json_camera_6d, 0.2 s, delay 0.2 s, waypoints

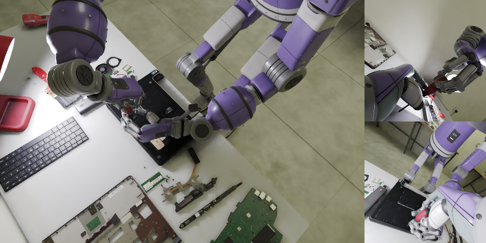R -153 -45 723, -8 49 87, 85 -42 31, 12, tips 12 34 123, 24 61 125, 6 61 124, -10 43 55. L -162 -26 766, -80 -56 24, 60 -67 45, 10, tips 15 -30 124, 21 -55 126, 4 -54 125, -10 -35 98. Base. Camera 788, 8 -45 -89
{"right": {"position": [-0.153, -0.045, 0.723], "rotation": [-0.522, -0.762, 0.384, 0.849, -0.424, 0.315], "gripper": 0.012, "thumb": [0.012, 0.034, 0.123], "index": [0.024, 0.061, 0.125], "middle": [0.006, 0.061, 0.124], "ring": [-0.010, 0.043, 0.055]}, "left": {"position": [-0.162, -0.026, 0.766], "rotation": [0.091, -0.497, -0.863, 0.598, -0.666, 0.446], "gripper": 0.010, "thumb": [0.015, -0.030, 0.124], "index": [0.021, -0.055, 0.126], "middle": [0.004, -0.054, 0.125], "ring": [-0.010, -0.035, 0.098]}, "base": [0.000, 0.000, 0.000]}

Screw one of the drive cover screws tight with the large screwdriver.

{"right": {"position": [-0.154, -0.042, 0.729], "rotation": [-0.514, -0.767, 0.385, 0.854, -0.416, 0.311], "gripper": 0.000, "thumb": [0.030, 0.069, 0.105], "index": [0.020, 0.040, 0.116], "middle": [0.006, 0.044, 0.116], "ring": [-0.010, 0.043, 0.055]}, "left": {"position": [-0.162, -0.025, 0.766], "rotation": [0.092, -0.495, -0.864, 0.597, -0.667, 0.446], "gripper": 0.009, "thumb": [0.015, -0.029, 0.124], "index": [0.020, -0.054, 0.125], "middle": [0.004, -0.055, 0.125], "ring": [-0.010, -0.035, 0.099]}, "base": [0.000, 0.000, 0.000]}
